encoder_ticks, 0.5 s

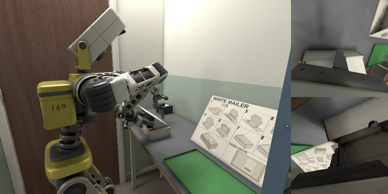R joints 104 -11 -133 121 -133 99 163, 393 -33 102, 85 -21 -48, 29 95 10, 2. L joints 93 20 -115 63 129 -54 13, 557 55 80, 0 -45 -89, -25 -86 44, 0. Torso joints 404. Base. Camera -81 -677 455, 54 81 -23, 83 -56 -1
3226,1923,539,3419,537,3177,3900,2,3101,2280,737,2769,3515,1432,2201,0,404,0,0,2048

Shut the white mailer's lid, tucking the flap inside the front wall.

3243,2029,631,3481,581,3120,3810,16,3086,2274,728,2796,3493,1474,2229,0,403,0,0,2048
